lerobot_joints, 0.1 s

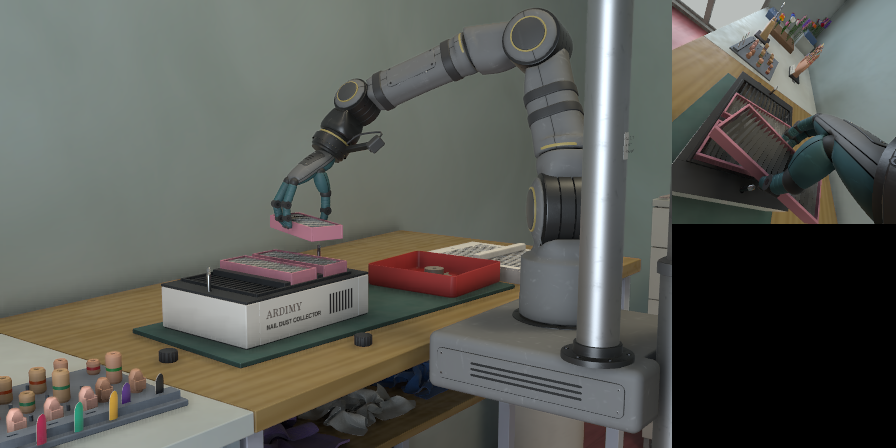R joints 53 21 62 104 18 49 -72, 470 103 159, 0 0 -100, 39 92 0, 51, tips 13 8 104, 17 71 105, 3 72 105. Torso joints 457. Base. Camera -517 1225 385, 63 -76 -15, -77 -63 -1
{"j1.pos": 52.6, "j2.pos": 21.0, "j3.pos": 61.8, "j4.pos": 103.7, "j5.pos": 18.3, "j6.pos": 49.2, "j7.pos": -72.4, "grip.pos": 63, "thumb_x.pos": 12.9, "thumb_y.pos": 7.9, "thumb_z.pos": 104.5, "index_x.pos": 17.4, "index_y.pos": 71.2, "index_z.pos": 105.3, "middle_x.pos": 3.1, "middle_y.pos": 71.7, "middle_z.pos": 105.1, "t1.pos": 457.4, "forward.pos": 0.0, "left.pos": 0.0, "turn_left.pos": 0.0}

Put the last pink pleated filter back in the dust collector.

{"j1.pos": 36.3, "j2.pos": 27.3, "j3.pos": 59.4, "j4.pos": 95.8, "j5.pos": 10.9, "j6.pos": 50.7, "j7.pos": -66.5, "grip.pos": 45, "thumb_x.pos": 14.0, "thumb_y.pos": 24.7, "thumb_z.pos": 102.4, "index_x.pos": 17.0, "index_y.pos": 59.4, "index_z.pos": 104.4, "middle_x.pos": 3.3, "middle_y.pos": 65.9, "middle_z.pos": 104.1, "t1.pos": 457.4, "forward.pos": 0.0, "left.pos": 0.0, "turn_left.pos": 0.0}
